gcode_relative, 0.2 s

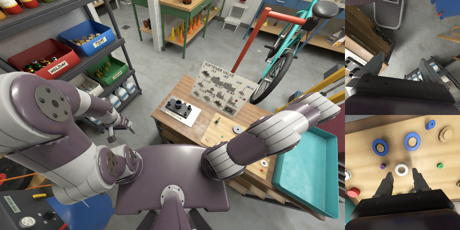R 201 -474 55, 0 0 -100, 56 83 0, 52. L 235 247 281, 0 0 -100, 0 100 0, 94. Base. Camera 6 -4 858, 48 -1 -88, -3 -100 0

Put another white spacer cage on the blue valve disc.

T1 G91 G1 X-1.2 Y-0.2 Z-5.9
